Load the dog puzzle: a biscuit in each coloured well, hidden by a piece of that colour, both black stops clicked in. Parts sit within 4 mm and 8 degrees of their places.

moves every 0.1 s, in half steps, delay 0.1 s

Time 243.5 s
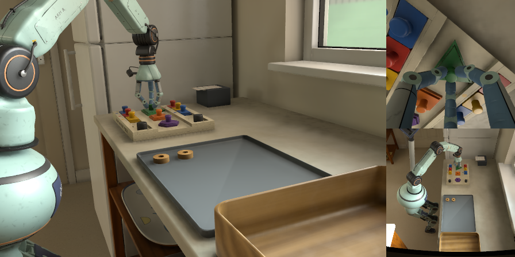C515 R459566592500600500588500548017t500485647i514508646m485509647e432459522

R500504500t500510496i488493494m513493494
Rt500511495i487492493m514492492
Rt500509496i490494494m511493494
Rt500503499i497498499m504498499
Rt500499500i501501500m499500500
Rt500496500i503502500m497501500
Rt500495500i504502500m495502500
Rt500491499i507504500m494503499
Rt500494500i505503501
Ri502501501m498501500
R500498500
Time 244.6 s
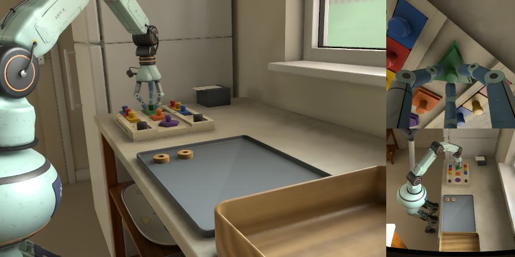C515 R459566592500600500588500548032t500476646i521512646m479512646e432460522

R500488500m501500500
R500474500
R502452495
R506436487t500495500i505503500m495503500
R515438463t500483500i515509500m485509500
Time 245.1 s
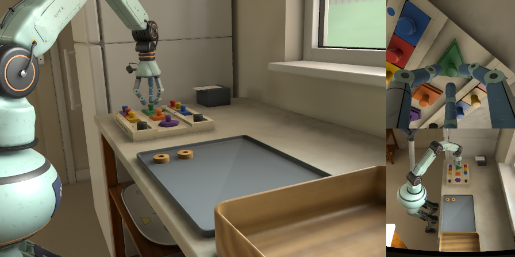C515 R459559591500600500588500548031t500476647i520512647m480512646e431455518

R527448435t500479500i519511500m481511500
R534464414
R539478404
R542486398
R541490395
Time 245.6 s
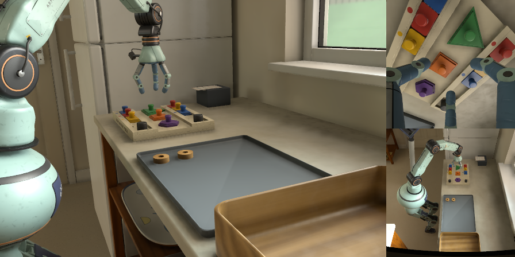C515 R468548571500600501588500548074t500455647i539523647m461523647e431443501

R540490397
R541490400
R542492398
R542492398
R542490398
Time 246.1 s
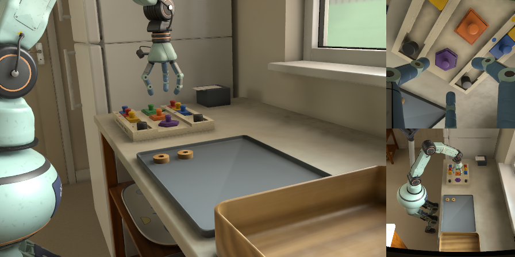C515 R479546543500600501588500548075t500454647i539523647m460523646e431435486

R542490398
R542492398
R540492402
R536492411
R531494426
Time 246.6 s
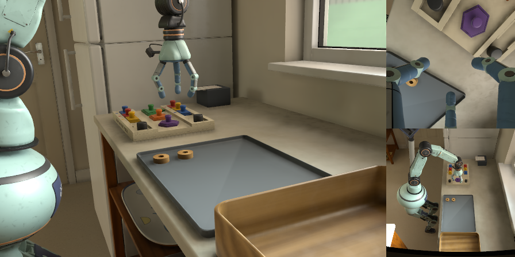C515 R490543515500600501588500548075t500454647i539523647m460523646e429432476

R522496446
R512496468
R506498487
R502500496
hold
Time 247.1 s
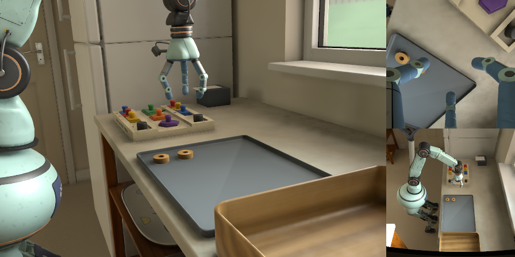C515 R495542505500600500588500548075t500454647i539523647m460523646e429432474

hold
hold
hold
hold
hold
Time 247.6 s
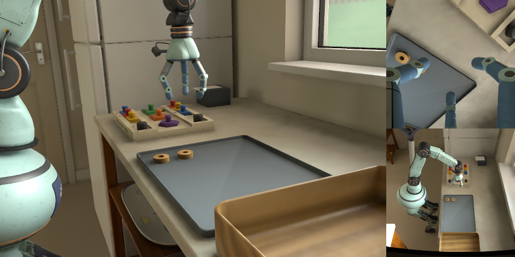C515 R495542505500600500588500548075t500454647i539523647m460523646e429432474

hold
hold
hold
hold
hold
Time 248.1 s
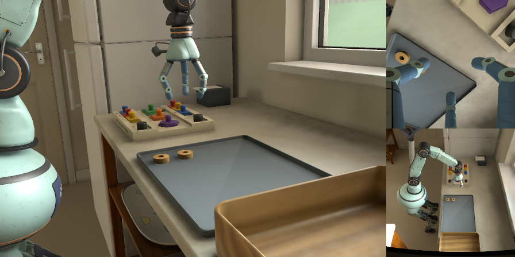C515 R495542505500600500588500548075t500454647i539523647m460523646e429432474

done
